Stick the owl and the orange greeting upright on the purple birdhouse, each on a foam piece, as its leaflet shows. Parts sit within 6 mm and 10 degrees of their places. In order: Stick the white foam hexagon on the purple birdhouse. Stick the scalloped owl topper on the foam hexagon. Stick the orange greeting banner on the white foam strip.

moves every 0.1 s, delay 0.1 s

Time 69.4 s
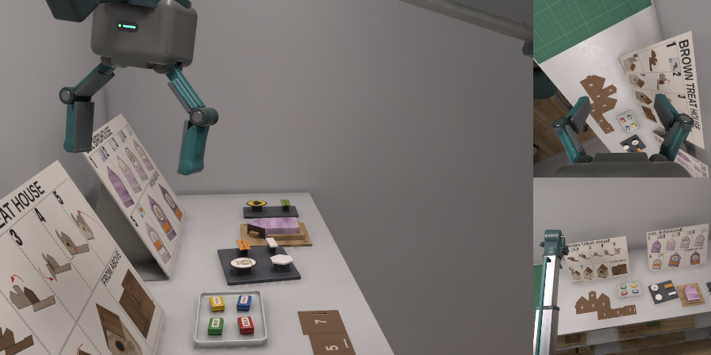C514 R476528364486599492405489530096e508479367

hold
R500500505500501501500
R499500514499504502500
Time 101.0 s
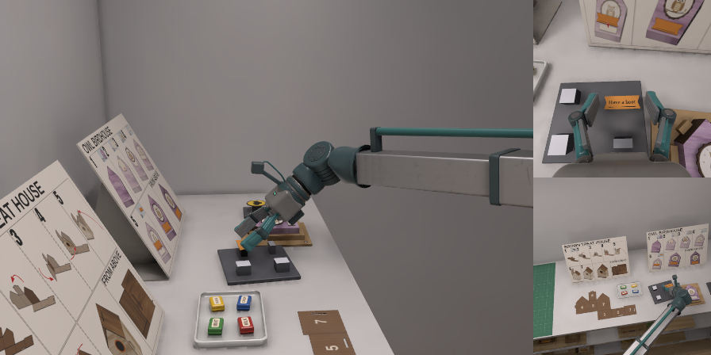C514 R489602522426566484478499598073e548562513

hold
hold
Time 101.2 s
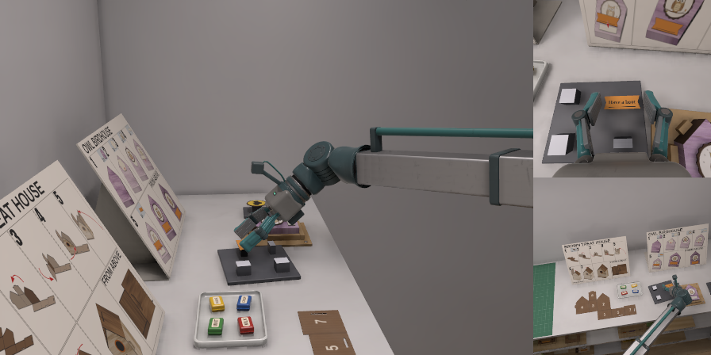C514 R489602522426566484478499598062e548562513

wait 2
R500500500500500500495
hold
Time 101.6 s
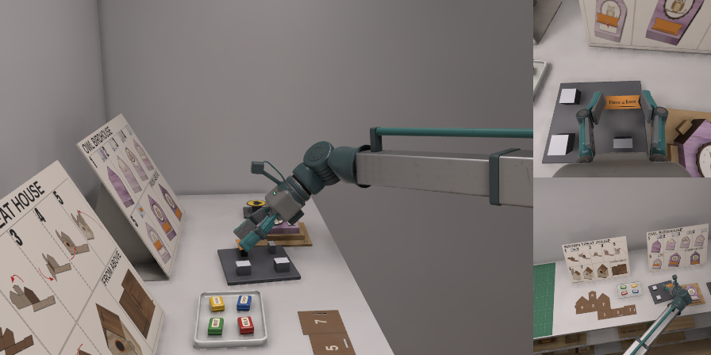C514 R489602522426566484478499598059e548562513

hold
hold
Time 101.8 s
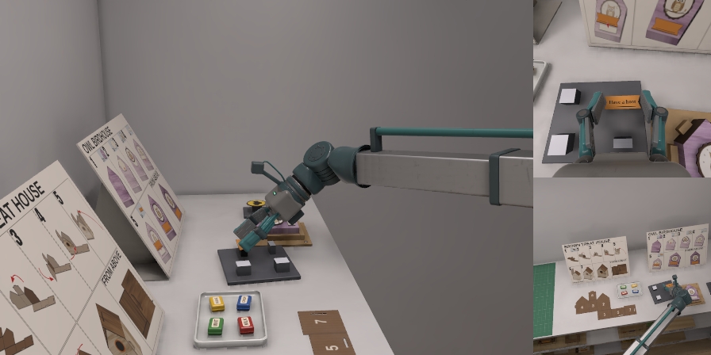C514 R489602522426566484478499598059e548562513

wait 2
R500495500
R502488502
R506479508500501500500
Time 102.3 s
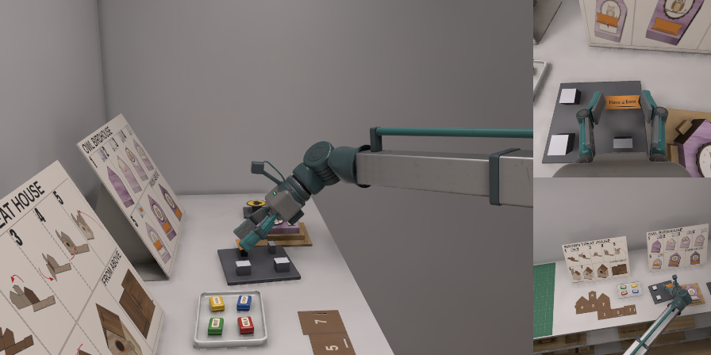C514 R489602522426566484478499598059e548562513

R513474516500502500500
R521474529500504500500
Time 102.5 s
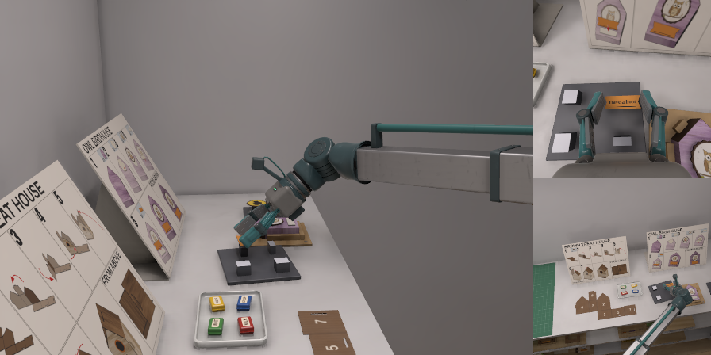C514 R489599522426566484478499598059e549560514

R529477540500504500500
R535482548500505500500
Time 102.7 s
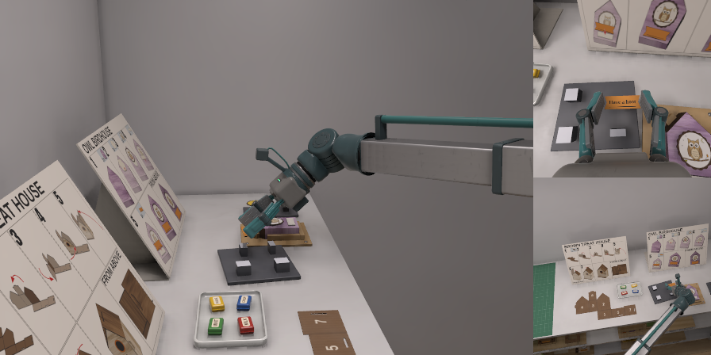C514 R492595526426566485480499598060e551556516

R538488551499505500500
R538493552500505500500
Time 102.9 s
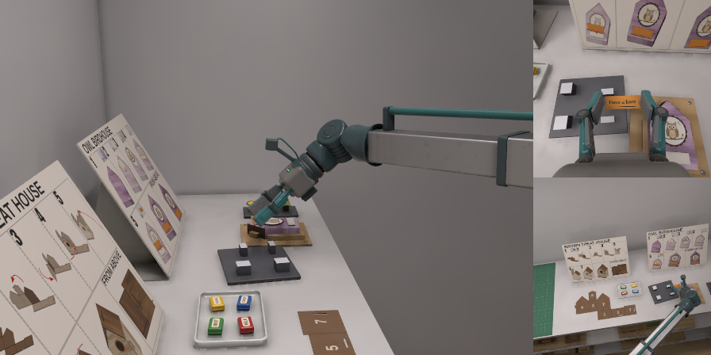C514 R497591533426566487482499598060e556553522

R538497551500505500500
R533501545500505500500
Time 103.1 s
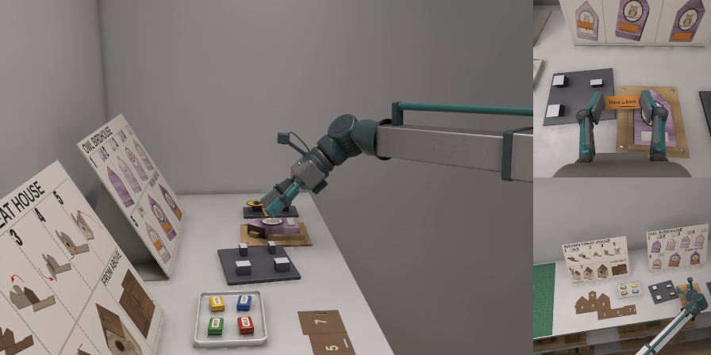C514 R503590542425566489485500599059e561551529

R527505536500504500500
R518508524500503500500
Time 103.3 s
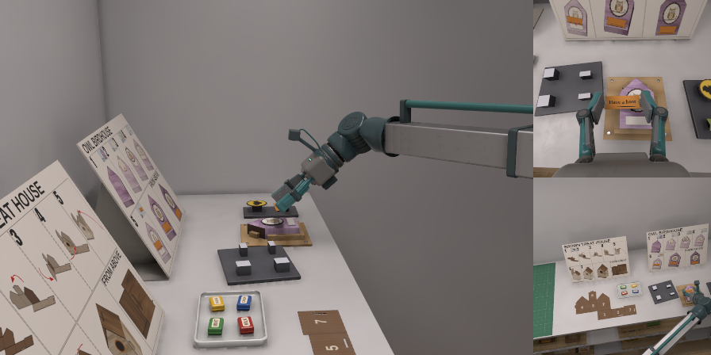C514 R509590550425566491488500599059e567551535

R511510514
R506510507
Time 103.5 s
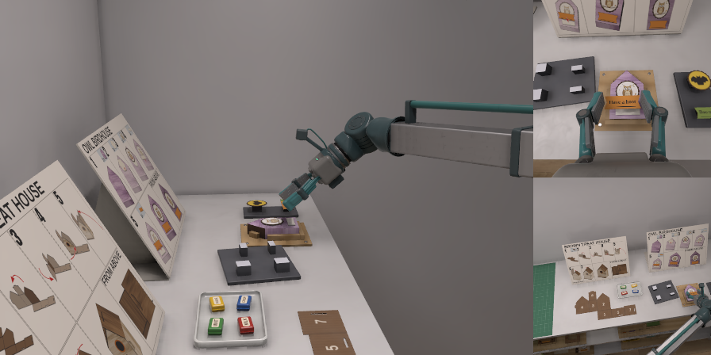C514 R512591554425565492490500599059e570552538

R502508503500501500500
hold
